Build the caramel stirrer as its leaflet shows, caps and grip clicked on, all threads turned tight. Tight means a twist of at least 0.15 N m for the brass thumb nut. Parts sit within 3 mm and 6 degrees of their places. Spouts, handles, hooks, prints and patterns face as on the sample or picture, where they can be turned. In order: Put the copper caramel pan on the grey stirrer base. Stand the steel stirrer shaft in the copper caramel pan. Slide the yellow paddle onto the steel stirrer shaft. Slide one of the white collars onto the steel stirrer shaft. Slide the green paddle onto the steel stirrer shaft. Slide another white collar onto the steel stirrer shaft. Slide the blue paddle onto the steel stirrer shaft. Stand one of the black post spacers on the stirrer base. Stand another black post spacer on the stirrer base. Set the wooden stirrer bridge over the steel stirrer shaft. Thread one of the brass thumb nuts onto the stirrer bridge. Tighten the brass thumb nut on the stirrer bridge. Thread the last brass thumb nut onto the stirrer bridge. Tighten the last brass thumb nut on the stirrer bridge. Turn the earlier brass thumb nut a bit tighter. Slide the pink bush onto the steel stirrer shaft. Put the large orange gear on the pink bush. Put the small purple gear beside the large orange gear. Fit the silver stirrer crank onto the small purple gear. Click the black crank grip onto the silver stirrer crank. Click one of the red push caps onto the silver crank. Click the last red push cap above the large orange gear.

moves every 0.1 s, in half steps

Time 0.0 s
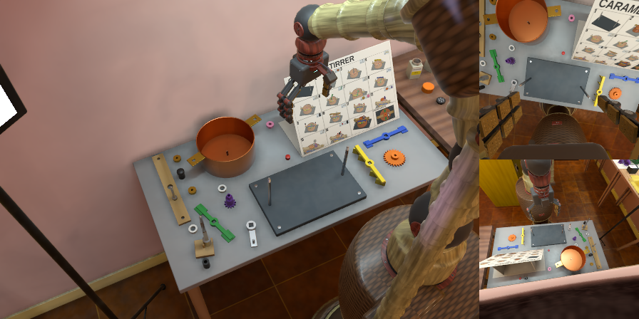C553 R532730466500600500581500559132e583616386

R503498499
B502504500
B507512500
B511518500
B510516500
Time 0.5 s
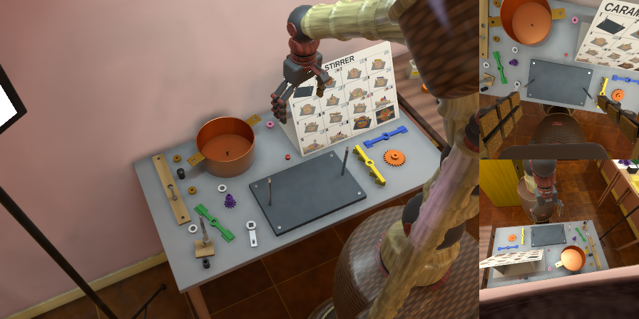C553 R528730466500600500581500558132e578616386

hold
R510494497
hold
hold
hold
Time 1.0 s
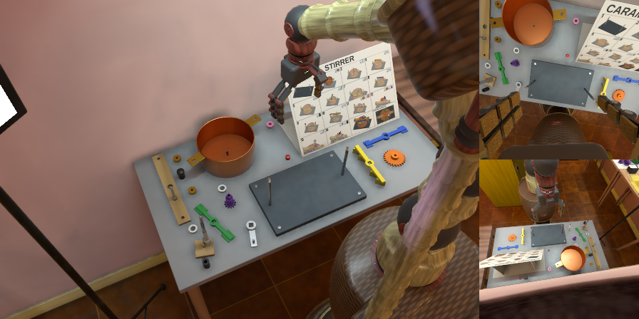C553 R526730465500600500581500558132e576616385

hold
hold
hold
hold
hold
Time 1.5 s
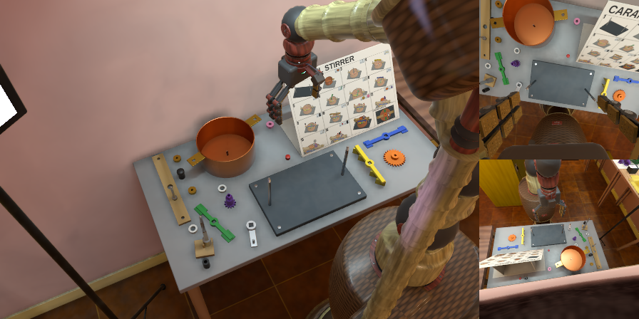C553 R525730465500600500581500559132e576616386

R503494499
R502484501e495488507
R502466501e495470507
R503454499e496458505
R503452497e496458505
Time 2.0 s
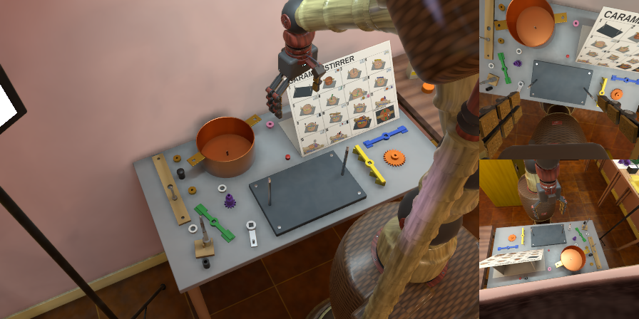C553 R525723465500600500581500559132e576610385

R503460499e494460509
R503474499e494474510
hold
hold
hold
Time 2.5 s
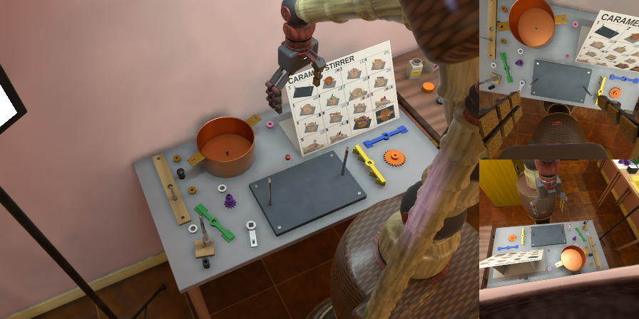C553 R525719465500600500581500559132e576604386

R504494500
hold
R500502500500504500500
R492512503500512500500
R480532507500524500460
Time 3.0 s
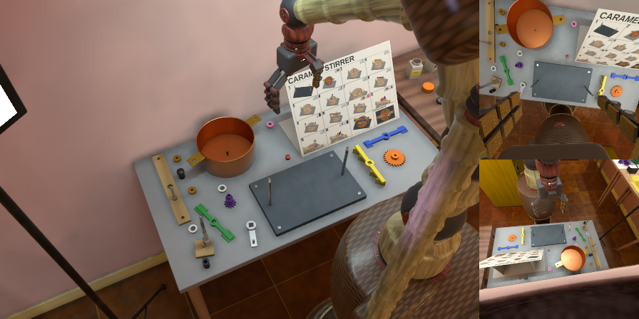C553 R523721466500600500585500553132e575605387

R465554512500540500460
R453574513500552500460
R446582515502558501500
R446584515501560503500
R447582513501560503460
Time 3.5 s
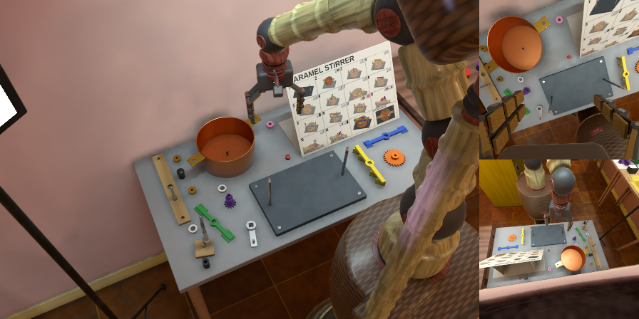C553 R511740470501600500599499510122e562612401

R449582514501560503460
R446584515503560503460
R446586517504560502460
R446586517502560501460
R446582517501560503460
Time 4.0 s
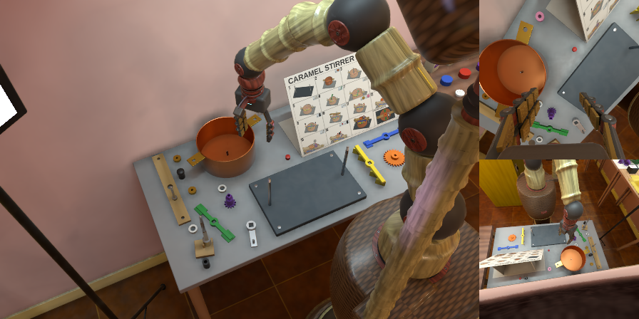C553 R494767475501600500587499450072e546625415

R448578516501558503460
R459566511503550503460
R474544506503534503500
R485520505501518503500
R497504501
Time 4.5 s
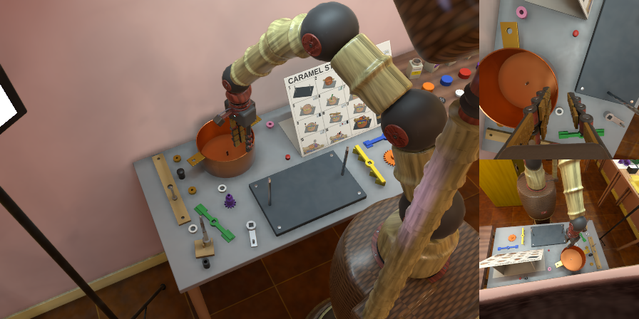C553 R485780478500600500565499424028e536637422

R502498501502502501500
hold
hold
hold
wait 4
R505494498
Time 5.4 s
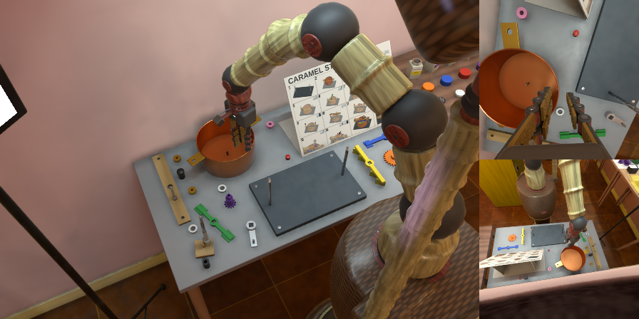C553 R485780478500600501565500424028e536637422

hold
R504494500
hold
hold
R503498499499500502492
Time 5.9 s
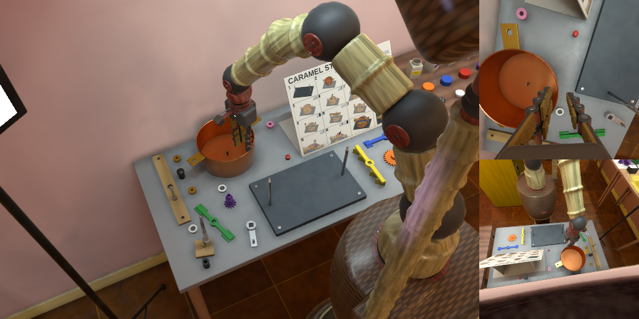C553 R485780478500600501565500424028e536636422

R501502498
R500510500500502500500
R498528499
R496544498500502500500
R498558499
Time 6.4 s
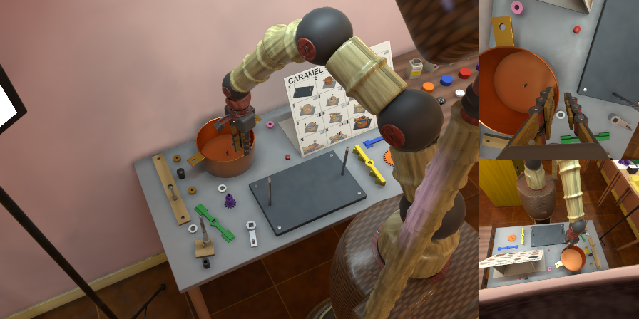C553 R484786477500600500564500423020e534641424

R500562500
R504564500
R505558498
R505546498
R502532501
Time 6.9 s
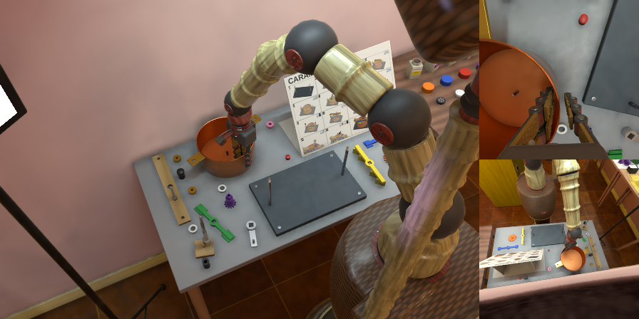C553 R484804478500600500564500423020e529651430

R503520499
R503508499
R503500499
hold
R503498499500502500480
hold
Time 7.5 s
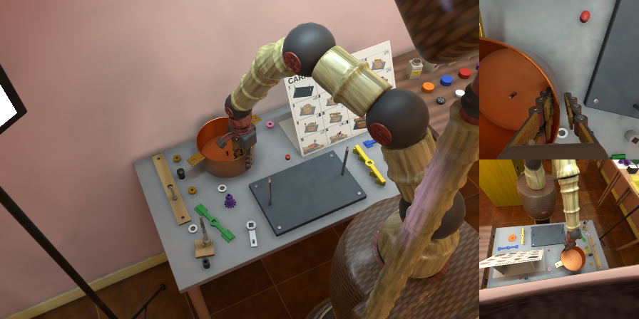C553 R484806477500600500564500423020e528653431

hold
hold
hold
hold
hold
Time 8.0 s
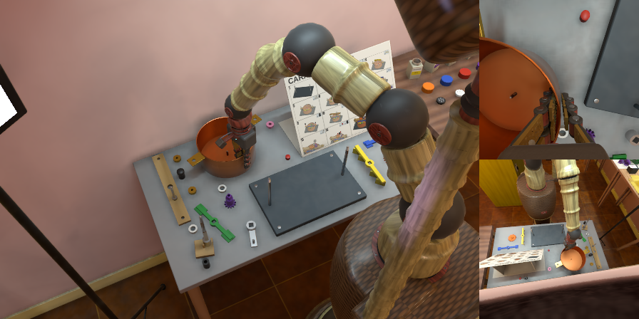C553 R484806478500600500563500423006e528653431

hold
hold
hold
hold
hold
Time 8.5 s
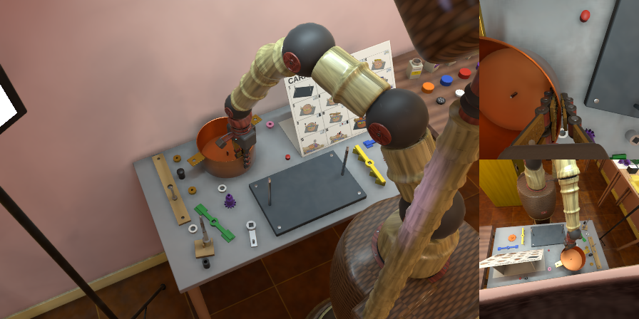C553 R484806478500600500564500423006e528653431

hold
hold
R505482498
R511464494
R524438484502502501500
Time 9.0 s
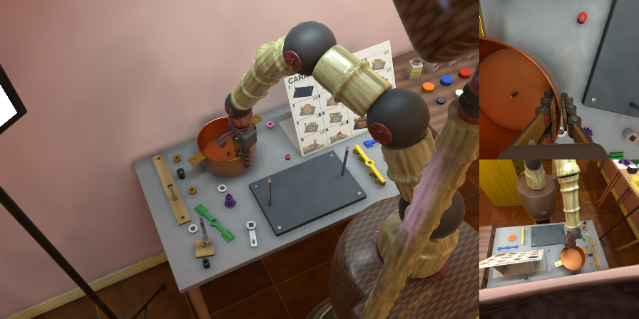C553 R485804477502600499563498423006e529651430

R537418474503506503500
R552402463505508504500
R565404453505508504500
R565412451505508504500
R565416451503508503500
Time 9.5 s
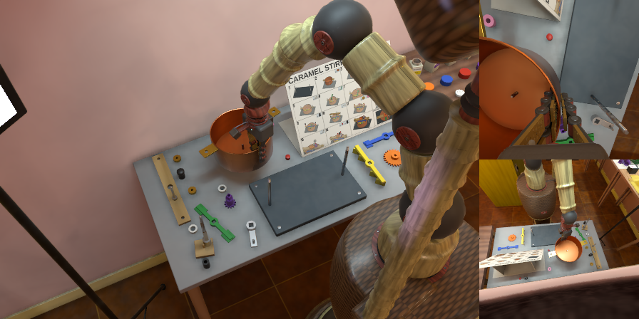C553 R499783466501600499558499419006e543631417

R565416453502510501500
R566414454504510502500
R567414452504508502500
R568418450503508503500
R574436446503510503500
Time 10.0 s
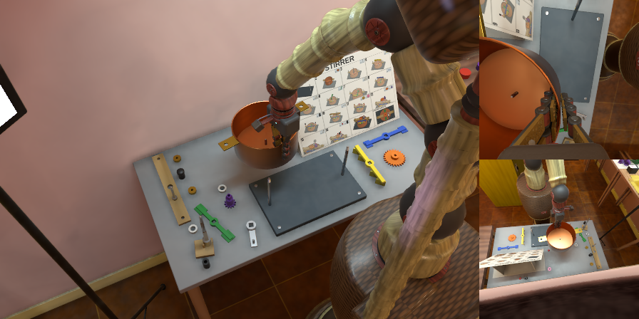C553 R517763452501600498551498414006e561615399

R580454442506510502500
R583478439504510500500
R580498442504510502500
R570530451504510502500
R554556464504508502500
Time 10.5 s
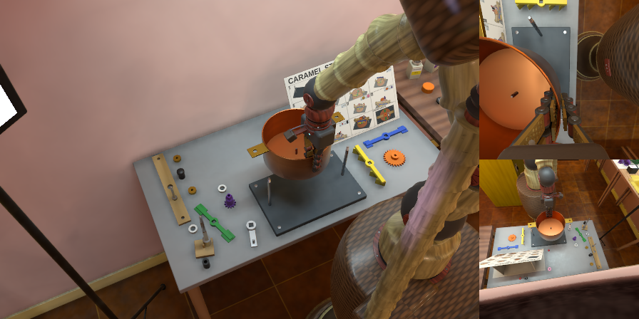C553 R536760437500600498543498410006e574609386

R539576473504504502500
R529582482506504502500
R521562485
R513536490
R506510496
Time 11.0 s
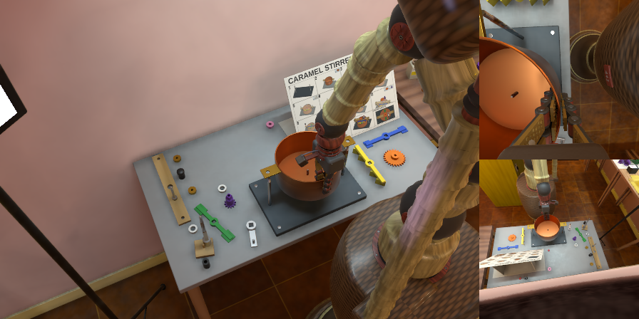C553 R544781431501600498539498408006e568616397

hold
R503492499506500502500
R502492501
hold
hold
